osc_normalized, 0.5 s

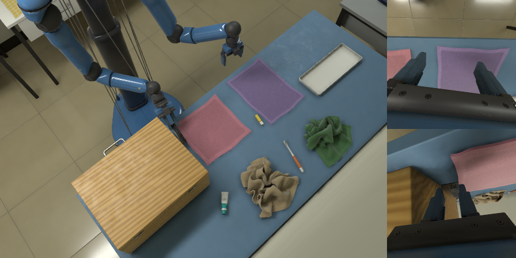R 513 55 883, 73 2 -68, -2 100 0, 29. L 386 504 984, 0 0 -100, 0 100 0, 94. Base. Camera 1276 -158 2425, -40 17 -90, 52 85 -7

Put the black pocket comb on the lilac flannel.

[0.000, 0.000, 0.000, -0.002, -0.004, 0.000, 0.45, 0.000, 0.000, 0.000, 0.000, 0.000, 0.000, -1.00, 0.066, 0.074, 0.013]
